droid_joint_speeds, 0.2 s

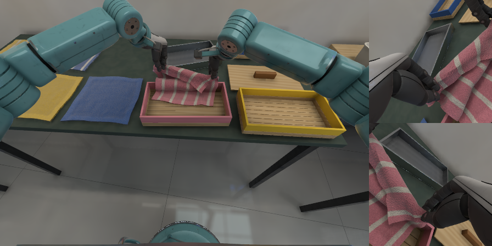R joints 90 24 -76 85 46 -78 59, 655 -103 103, 0 -1 -100, 100 0 0, 0, tips 16 42 124, 22 56 127, 5 45 123. L joints 93 22 -76 72 62 -64 27, 683 88 118, 0 0 -100, -92 40 0, 0, tips 13 -39 125, 22 -52 126, 4 -56 125. Torso joints 205. Base. Head 0 55. Camera 185 0 467, 57 0 -82, 0 -100 0

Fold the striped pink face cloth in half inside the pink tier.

[0.00, 0.12, -0.11, 0.29, 0.00, -0.04, 0.21, 1.00, 0.000, 0.000, 0.000, 0.000, 0.000, 0.000, 0.000, 0.000, 0.000, -0.05, 0.21, 0.00, 0.44, 0.01, -0.08, 0.05, 1.00, 0.000, 0.000, 0.000, 0.000, 0.000, 0.000, 0.000, 0.000, 0.000, 0.005, 0.000, 0.000, 0.00, 0.00, 0.00]
